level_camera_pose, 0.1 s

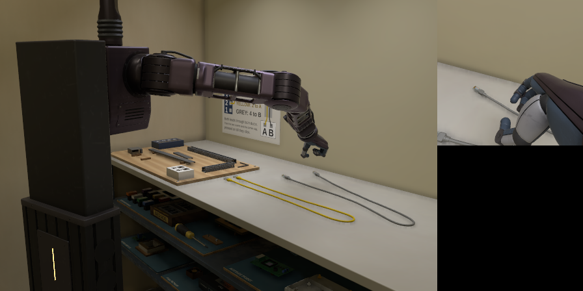R 321 338 1467, -10 91 40, 93 -6 37, 15, tips 14 20 90, 14 59 91, 5 36 62, -8 34 56, -18 33 50. Base. Camera 1287, 0 20 98, 100 0 0
R580584617490591540593494537015t500500500i500500500m500500500r500500500l500500500 B500500500

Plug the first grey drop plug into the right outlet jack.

R573584626489591540589491545015m500500499
